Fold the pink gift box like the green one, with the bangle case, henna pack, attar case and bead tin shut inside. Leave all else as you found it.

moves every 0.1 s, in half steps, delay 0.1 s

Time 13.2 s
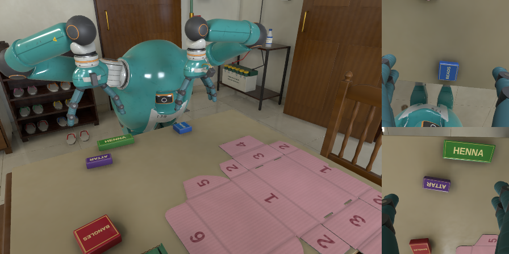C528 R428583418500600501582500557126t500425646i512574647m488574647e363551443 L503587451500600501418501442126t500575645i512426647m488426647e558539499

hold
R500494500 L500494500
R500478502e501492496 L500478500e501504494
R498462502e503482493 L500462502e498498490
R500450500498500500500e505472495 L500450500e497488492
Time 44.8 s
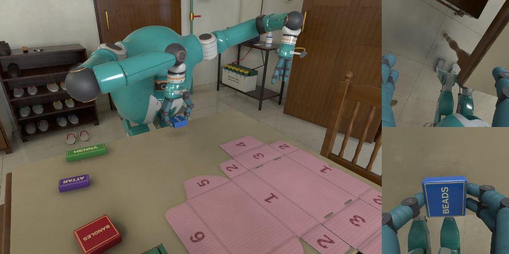C528 R485606455500600501415501447050t500466645i512533646m488533647e425559415 L592586513486598490444484418126t500575645i512426647m488426647e589538592

R443498397498500502500
R442500395
R443500397
R442500395500498500500
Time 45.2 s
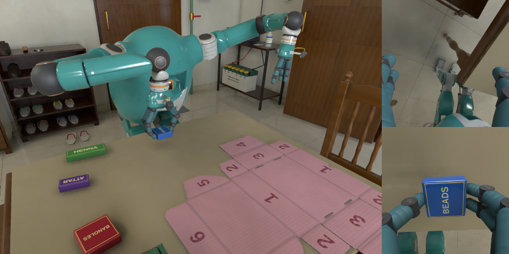C528 R472606432500600500415500447050t500466645i512533646m488533647e402556417 L592586513486598490445484418126t500575645i512426647m488426647e589538592

R443500397
R445500396
R445500396
R445500396
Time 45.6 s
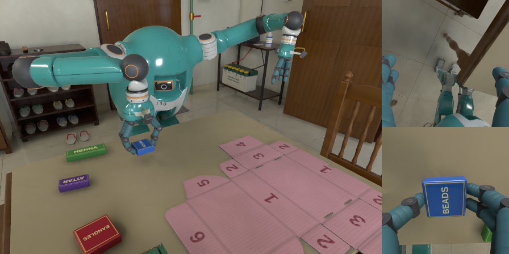C528 R460606410500600501416501446050t500466645i512533646m488533647e387553422 L592586513486598490444484418126t500575645i512426647m488426647e589538592

R444498394
R442498395e491494506
R443500397e500498500
R445500396498498500500e511500494
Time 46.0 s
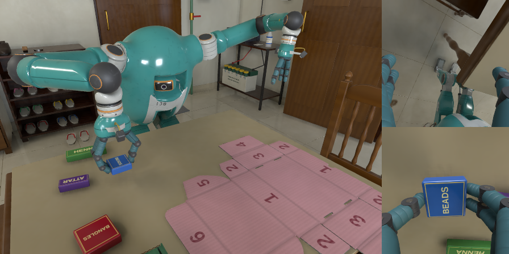C528 R448606387500600501416501446050t500466645i512533646m488533647e383551425 L592586513486599490444484418126t500575645i512426647m488426647e589538592

R444500394
R453510411
R469530441
R484532468
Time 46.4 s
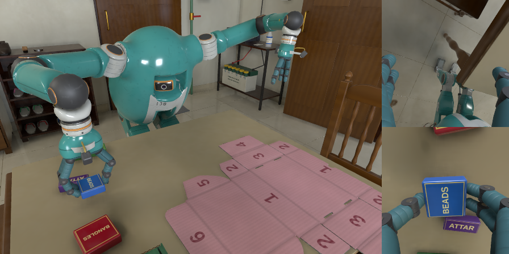C528 R437608367501600500416501446050t500466645i512533646m488533647e386553423 L592586513486599490444484418126t500575645i512426647m488426647e589538592

R494516487
hold
R502500502500500502500
hold
